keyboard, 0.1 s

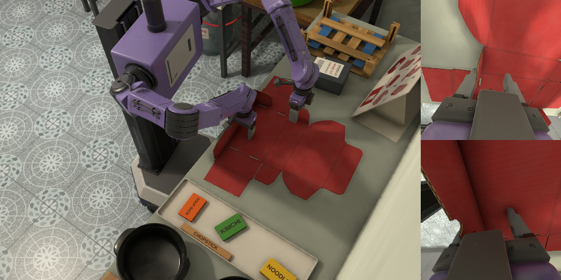R 38 1371 957, -4 100 3, 85 4 -53, 72. L 249 1313 990, -4 100 -7, -52 -8 -85, 60. Base. Camera 1387, -5 83 56, 100 6 0

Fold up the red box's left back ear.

L> a4 f5 s8 x5
